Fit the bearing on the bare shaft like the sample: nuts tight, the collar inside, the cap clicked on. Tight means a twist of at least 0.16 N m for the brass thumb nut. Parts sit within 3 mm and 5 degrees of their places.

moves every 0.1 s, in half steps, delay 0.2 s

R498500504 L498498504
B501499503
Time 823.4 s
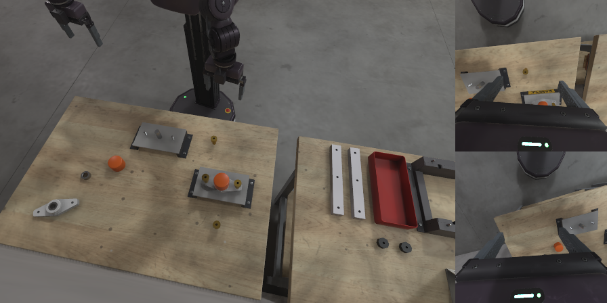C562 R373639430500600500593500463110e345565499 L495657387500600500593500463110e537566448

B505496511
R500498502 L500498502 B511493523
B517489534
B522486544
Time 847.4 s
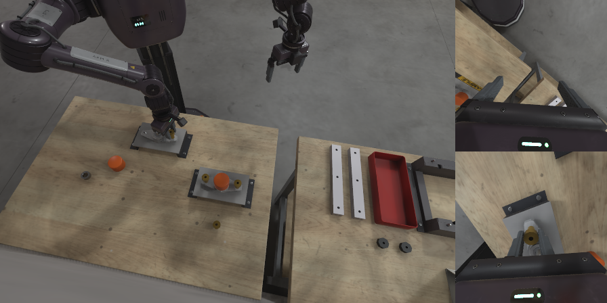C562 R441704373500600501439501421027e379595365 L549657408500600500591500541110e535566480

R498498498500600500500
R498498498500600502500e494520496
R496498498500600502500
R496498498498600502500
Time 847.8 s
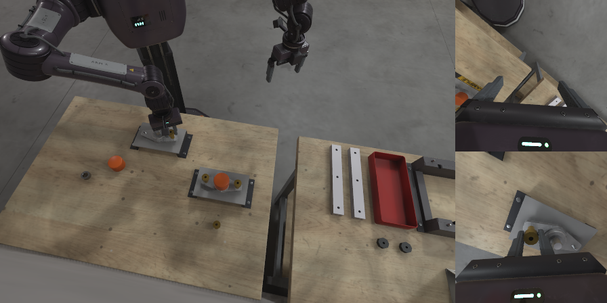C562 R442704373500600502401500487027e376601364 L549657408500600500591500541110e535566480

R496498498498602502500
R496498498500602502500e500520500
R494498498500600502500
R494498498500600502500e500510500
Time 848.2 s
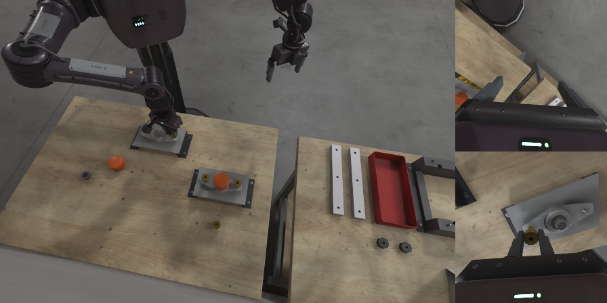C562 R442704373501600501421500561027e374606364 L549657408500600500591500541110e535566480

R494498500500600504500e508498500
R494498500500600504500e508500500
R494498500500602502500e506498500 Le500498492
R494496500500602502500e504496500 Le498500494
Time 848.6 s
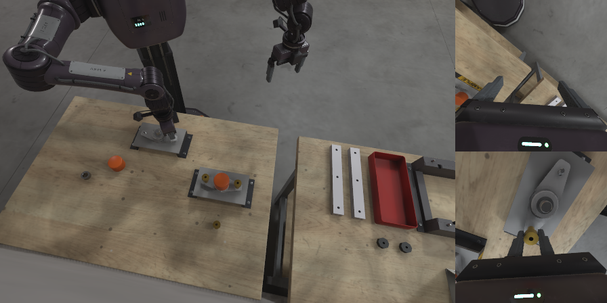C562 R442704373500600501486499599027e374607364 L549657408500600500591500541110e535565480

R494496500500600502500
R494496500500600502500
R496496500500594500500e498514498
R496496500500558500500
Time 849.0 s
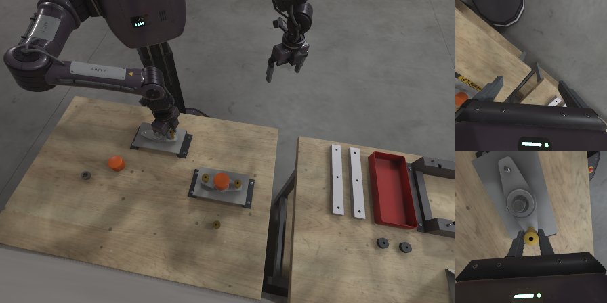C562 R442704373500600501560500580027e373610364 L549658408500600500591500541110e535565480

hold
hold
hold
R496498500500500500514
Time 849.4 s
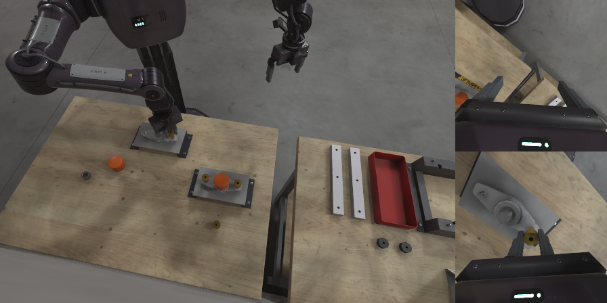C562 R442704373500600501584500554027e373610364 L549657408500600500591500541110e535565480

R496500500500492500508
R496500500500454500500
R496500502502416500500
R498498502502400498500e510480502
R498498502500398498500
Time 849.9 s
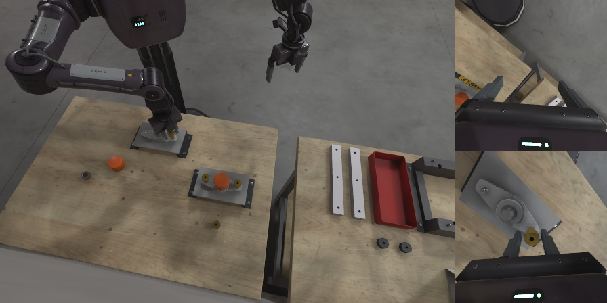C562 R441704373500600501569500573041e373609364 L549657408500600500591500541110e535565480

R498498502500398498500
R496498502500398498500e510476502
R498498502500398498500
R498500502500398500500
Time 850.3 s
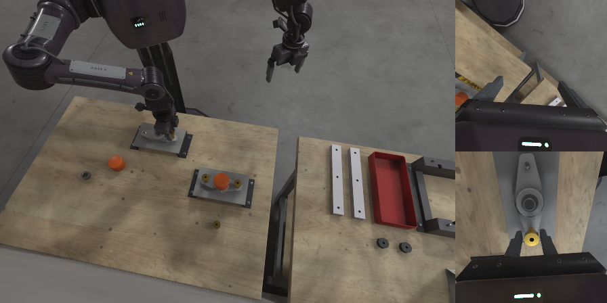C562 R442704373500600501497499600035e375604364 L549657408500600500591500541110e535565480

R496500502500400500500e514476503
R498498502500398498500
R498498502500398498500
R496498500500398498500e512474505
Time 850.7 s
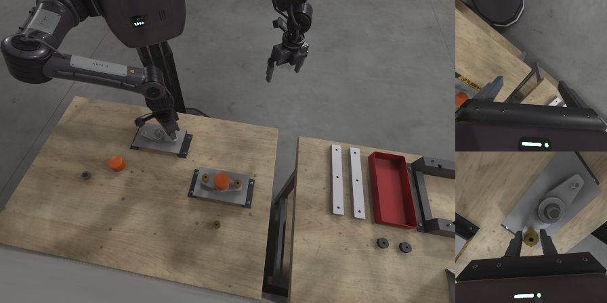C562 R441704373499600501427499568035e377598365 L549658408500600500591500541110e535565480

R496498500500398498500
R498498502500400498500
R498500502502400498500e520474509
R498500500500398498500
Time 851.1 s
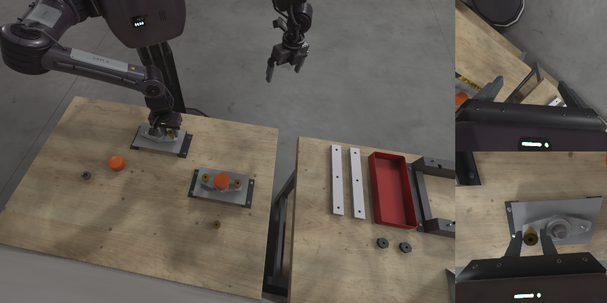C562 R441704373500600501400500496035e380593366 L549657408500600500591500541110e535565480

R498498500500398498500
R496498502500398500500e506494502
R496498500500398498500
R496500500500398498500e502502500
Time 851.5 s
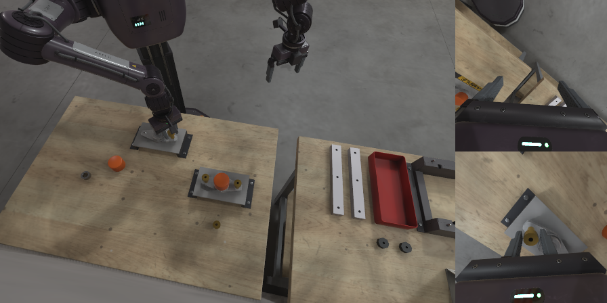C562 R442704373499600501432500426035e383588368 L549657408500600500591500541110e535565480

R498498502500398498500e496510496
R498498502502400498500e500508498
R498500500500400500500e504502500
R498500500500398498500e506498502
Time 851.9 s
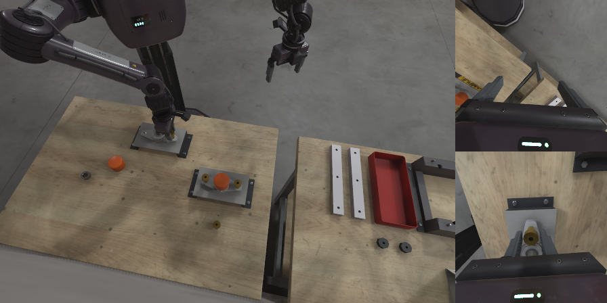C562 R442704373500600501495501400035e382588368 L549657408500600500591500541110e535565480

R498498502500398498500e502500500
R496498502500398498500e502500500
R496500502500398498500
R498498500500404500481
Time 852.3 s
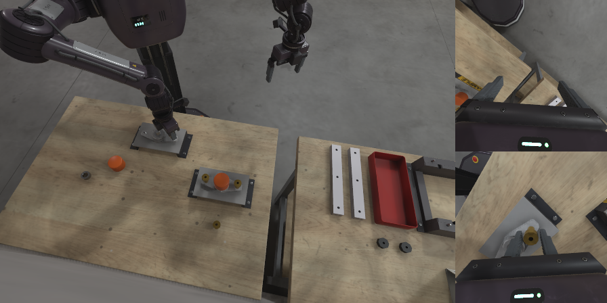C562 R442704373500600501574501433035e382588368 L549657408500600500591500541110e535565480

R498498500500432500500
hold
R496500502500530500500
R496498502500580500500
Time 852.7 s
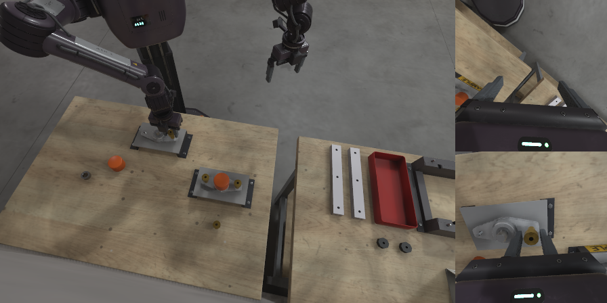C562 R442704373500600501599501487029e385585369 L549657408500600500591500541110e535565480

R496498502500602500500
R496498502500604502500
R496498500500604502500
R496498500500604502500e490526492
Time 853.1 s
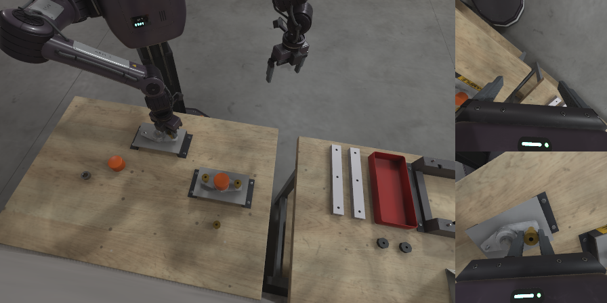C562 R442704373500600501574501433027e381590367 L549657408500600500591500541110e535565480

R496498500500604502500
R496498500500604502500
R496498500500604502500
R496498500500604502500e496524496
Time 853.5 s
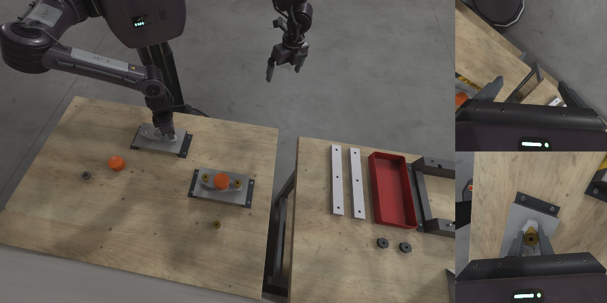C562 R442704373500600501503501400027e378597365 L549657408500600500591500541110e535565480

R496498500500604500500
R496498500500604500500
R496498500500604502500
R496498500500604502500e498518498
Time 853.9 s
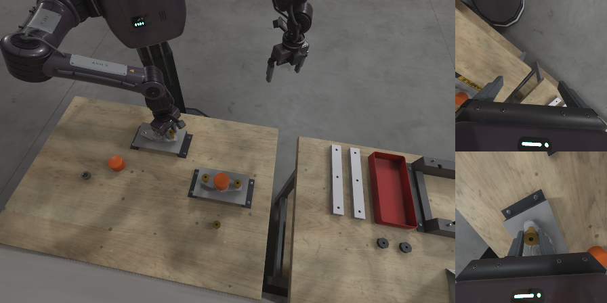C562 R442704373500600501430501429027e375602364 L549657408500600500591500541110e535565480

R496498500500604502500
R496498500500604502500
R496498500500604502500e500516500 Le498500492
R496498500500604502500e508498500 Le498500494
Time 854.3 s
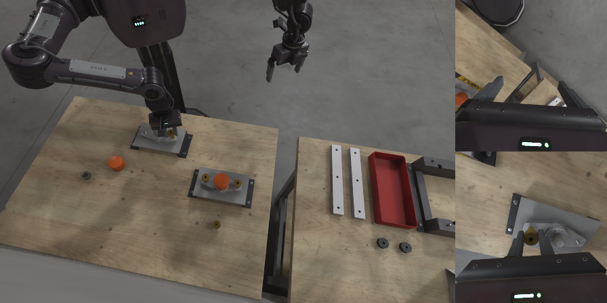C562 R442704373500600501400500501027e373607364 L549657408500600500591500541110e535565480

R496498500500604504500
R496498500500604504500e508500500
R496498500500604502500e506494500 Le502504492
R496498500500604502500
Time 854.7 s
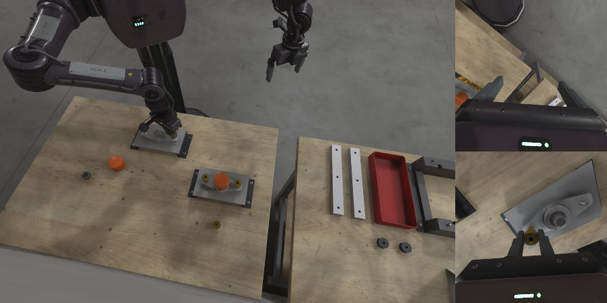C562 R442704373500600501425499566027e373608364 L549657408500600500591500541110e535565480

R496498500500604502500e506498500 Le500504492
R496498500500606502500
R496498500500604502500e504498500
R496498500500604502500e506492500
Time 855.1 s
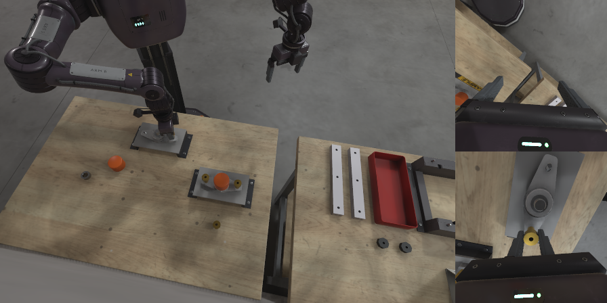C562 R442704373500600501506499600027e373608364 L549657408500600500591500541110e535566480

R496498500500604502500
R496498500500596502500e500514498
R496496500500560500500
R496496500500520500500
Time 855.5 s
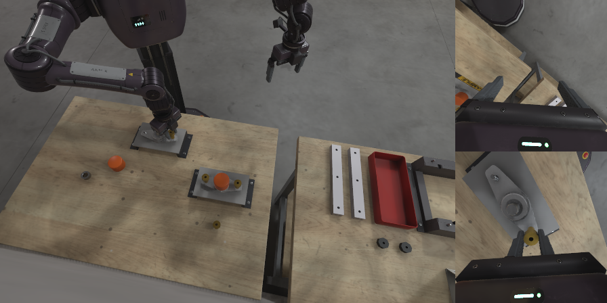C562 R442704373500600501576499565027e373609364 L549657408500600500591500541110e535566480

hold
hold
R496498500500500500514
R496498500500492500508
R496500500500456500500
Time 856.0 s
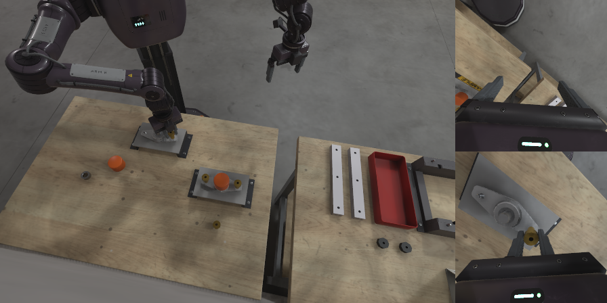C562 R442704373500600501586499551027e373610364 L549657408500600500591500541110e535566480

R496500500500416498500
R498498502500400498500e508476500
R498498502500398498500
R498498502500398498500
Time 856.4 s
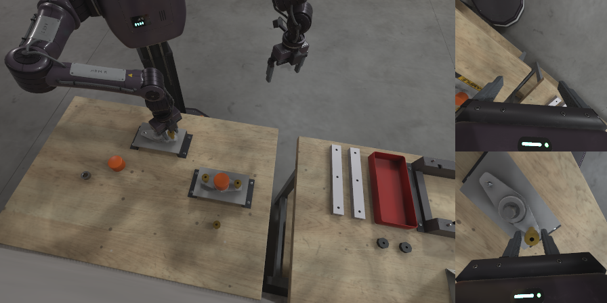C562 R441704373500600501557499582039e374607364 L549657408500600500591500541110e535566480

R498500504500398498500e516476503
R498498502500398500500
R498498502500398500500
R498498500500398498500
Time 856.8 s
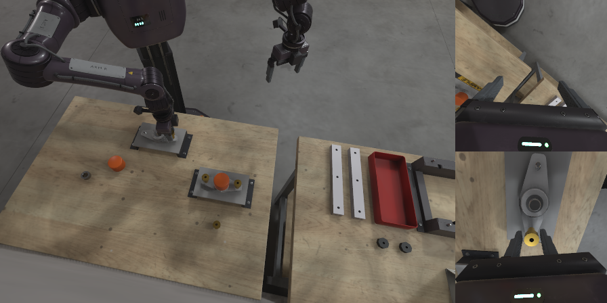C562 R441704373500600501491499600035e375603364 L549658408500600500591500541110e535566480

R496498502500398498500e514472505
R496498502500400498500
R498500500500400498500
R498500502500398498500e518476507
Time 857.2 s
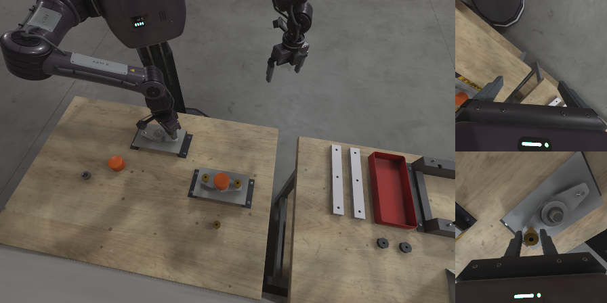C562 R441704373499600501417499556035e378596365 L549657408500600500591500541110e535566480

R498498500500398498500
R498498500502400498500
R496498502500398498500
R496498502500398498500e508490504
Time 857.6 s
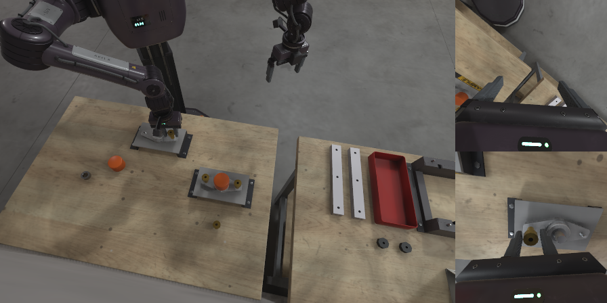C562 R442704373500600501402500481035e381590367 L549657408500600500591500541110e535566480

R496500502500400498500e506498502
R498500500500400498500e504502500
R498498500500398498500e506498502
R498498500500398498500e502502500
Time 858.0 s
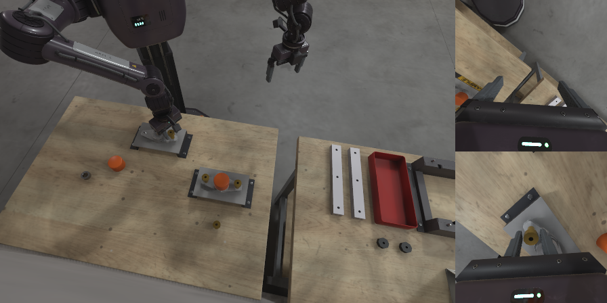C562 R441704373500600501444501417035e382589368 L549657408500600500591500541110e535566480

R498498502500400498500e502502500
R496500502500398500500e504504500
R496498502500398500500e502506498
R498498500500398498500e502502500
